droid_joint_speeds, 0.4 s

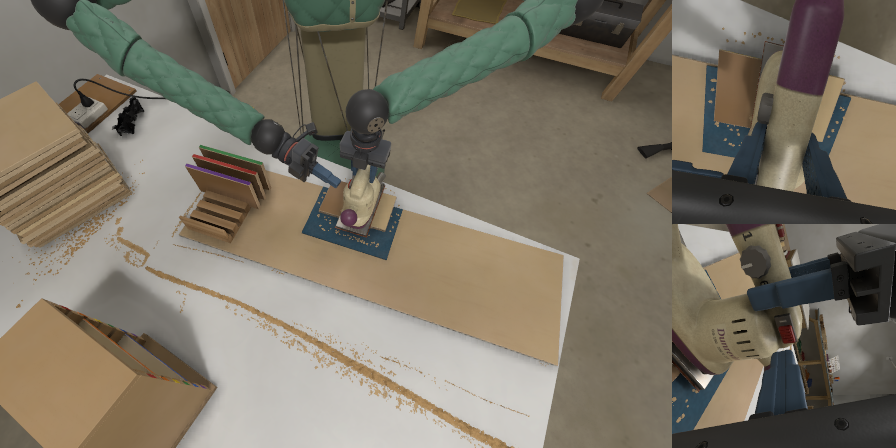R joints 97 44 -128 113 -55 -26 -128, 789 -59 972, 60 77 -22, 14 18 97, 0. L joints 91 29 -102 100 -92 79 -133, 766 18 960, 1 1 -100, 43 90 1, 34. Torso joints 721. Base. Camera 1306 -76 1669, -49 1 -87, 8 100 -3

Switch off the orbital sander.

[-0.11, 0.09, 0.13, 0.02, 0.01, 0.08, -0.11, 1.00, -0.01, -0.03, -0.01, 0.00, -0.01, -0.01, 0.03, 0.78, 0.008, 0.000, 0.000, 0.000]
